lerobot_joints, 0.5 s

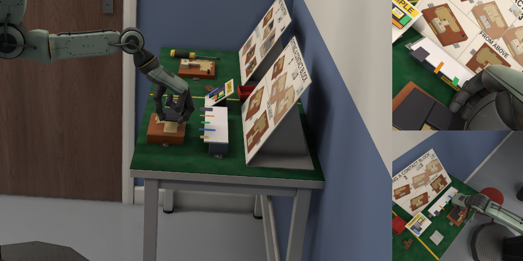R joints 10 -15 111 -10 -60 11, 467 -82 67, -2 -5 -100, 94 -34 0, 36, tips 20 27 149, 31 82 150, 8 83 150, -14 52 68. Torso joints 787. Base. Camera -29 -1814 861, 29 86 -42, 96 -29 5
{"j1.pos": 9.9, "j2.pos": -15.1, "j3.pos": 111.1, "j4.pos": -9.8, "j5.pos": -60.2, "j6.pos": 11.3, "grip.pos": 31, "thumb_x.pos": 19.8, "thumb_y.pos": 27.1, "thumb_z.pos": 148.7, "index_x.pos": 30.8, "index_y.pos": 82.1, "index_z.pos": 150.4, "middle_x.pos": 8.1, "middle_y.pos": 82.6, "middle_z.pos": 149.6, "ring_x.pos": -14.1, "ring_y.pos": 51.5, "ring_z.pos": 68.0, "t1.pos": 787.0, "forward.pos": 0.0, "left.pos": 0.0, "turn_left.pos": 0.0}

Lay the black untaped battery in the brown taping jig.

{"j1.pos": 11.5, "j2.pos": -15.3, "j3.pos": 109.6, "j4.pos": -9.5, "j5.pos": -58.4, "j6.pos": 9.9, "grip.pos": 19, "thumb_x.pos": 20.5, "thumb_y.pos": 38.8, "thumb_z.pos": 146.9, "index_x.pos": 30.1, "index_y.pos": 75.7, "index_z.pos": 149.1, "middle_x.pos": 8.0, "middle_y.pos": 77.5, "middle_z.pos": 148.0, "ring_x.pos": -14.1, "ring_y.pos": 51.6, "ring_z.pos": 68.0, "t1.pos": 787.0, "forward.pos": 0.0, "left.pos": 0.0, "turn_left.pos": 0.0}
